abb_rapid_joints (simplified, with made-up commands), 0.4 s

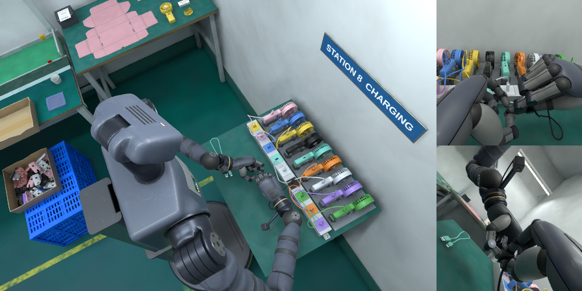R joints 18 37 -57 92 137 -48 -122, 364 7 108, 11 77 -63, -21 64 74, 0, tips 14 38 124, 17 54 126, 6 44 64, -10 41 58, -21 41 52. L joints -5 35 -55 119 -35 -39 109, 366 16 91, 26 -66 -70, -96 -20 -17, 4, tips 17 -33 107, 18 -60 108, 6 -45 62, -10 -43 56, -22 -42 51. Torso joints 815. Base. Camera 164 -349 1224, 9 46 -88, 89 -44 -14
T_ROB_R: MoveAbsJ [18.2,36.9,-56.6,91.9,137.3,-47.7,-122.2], v10, fine, tool0;
T_ROB_R: g_MoveTo 0.0;
T_ROB_R: Set_thumb [14.3,37.7,124.5];
T_ROB_R: Set_index [17.4,54.2,126.3];
T_ROB_R: Set_middle [6.3,44.0,64.4];
T_ROB_R: Set_ring [-9.5,40.8,57.5];
T_ROB_R: Set_little [-21.5,40.6,51.8];
T_ROB_L: MoveAbsJ [-5.0,35.0,-55.3,119.2,-34.8,-39.4,109.4], v10, fine, tool0;
T_ROB_L: g_MoveTo 3.9;
T_ROB_L: Set_thumb [17.1,-33.5,106.7];
T_ROB_L: Set_index [18.4,-59.9,108.2];
T_ROB_L: Set_middle [6.0,-44.9,62.4];
T_ROB_L: Set_ring [-10.3,-42.7,55.8];
T_ROB_L: Set_little [-22.0,-41.6,51.1];
Set_torso [815.1];
Set_base [0.0,0.0,0.0];

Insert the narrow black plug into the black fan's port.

T_ROB_R: Set_thumb [15.8,49.7,120.5];
T_ROB_R: Set_index [18.9,40.0,121.1];
T_ROB_R: Set_middle [6.3,45.0,62.7];
T_ROB_R: Set_ring [-10.6,41.7,56.7];
T_ROB_R: Set_little [-21.2,40.6,51.7];
T_ROB_L: MoveAbsJ [-5.0,35.0,-55.3,119.3,-34.7,-39.5,109.4], v10, fine, tool0;
T_ROB_L: g_MoveTo 11.2;
T_ROB_L: Set_thumb [17.0,-28.4,106.6];
T_ROB_L: Set_index [17.4,-65.9,108.2];
T_ROB_L: Set_middle [6.0,-42.5,70.2];
T_ROB_L: Set_ring [-10.3,-40.3,62.3];
T_ROB_L: Set_little [-22.1,-40.4,54.3];
